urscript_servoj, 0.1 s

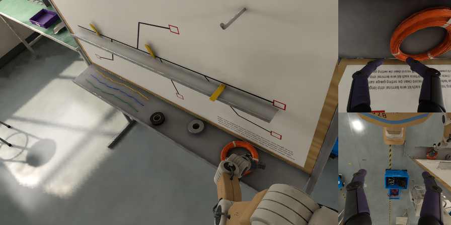R joints 158 -18 -131 40 15 114 155, 284 19 798, 0 0 -100, 0 100 0, 126, tips 0 -74 146, 0 74 147. L joints -5 22 29 60 -35 -24 -81, 344 532 62, 57 4 -82, -8 100 0, 52, tips 0 35 146, 0 -34 147. Torso joints 765. Camera -129 253 1177, 34 54 -77, 62 -74 -25
servoj([2.7553, -0.3085, -2.2778, 0.6925, 0.2606, 1.9827, 2.7099]) # right
rq_move(0) # right
set_thumb([0.000, -0.074, 0.146]) # right
set_index([0.000, 0.074, 0.147]) # right
servoj([-0.0936, 0.3889, 0.5013, 1.0436, -0.6160, -0.4152, -1.4136]) # left
rq_move(150) # left
set_thumb([0.000, 0.035, 0.146]) # left
set_index([0.000, -0.034, 0.147]) # left
set_torso([0.765])

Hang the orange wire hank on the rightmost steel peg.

servoj([-0.0391, 0.3997, 0.4613, 0.8954, -0.5703, -0.3341, -1.4737]) # left
rq_move(161) # left
set_thumb([0.000, 0.030, 0.146]) # left
set_index([0.000, -0.029, 0.147]) # left
